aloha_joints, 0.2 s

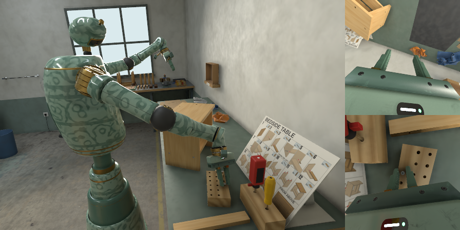R joints 61 42 -87 57 82 -88 -33, 493 -468 884, -5 -42 -91, -100 10 1, 19. L joints 93 45 -58 60 131 -119 39, 593 348 1302, 28 -36 -89, 35 90 -25, 60. Torso joints 460. Base. Camera 73 -1051 1443, 31 89 -32, 93 -35 -7
[1.628, 0.786, -1.010, 1.049, 2.280, -2.075, 0.673, 0.54, 1.072, 0.727, -1.523, 0.989, 1.432, -1.541, -0.572, 0.17, 0.460, 0.000, 0.000, 0.000]

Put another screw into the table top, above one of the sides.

[1.628, 0.785, -1.010, 1.048, 2.280, -2.075, 0.672, 0.54, 1.070, 0.728, -1.524, 0.992, 1.427, -1.537, -0.569, 0.17, 0.460, 0.000, 0.000, 0.000]
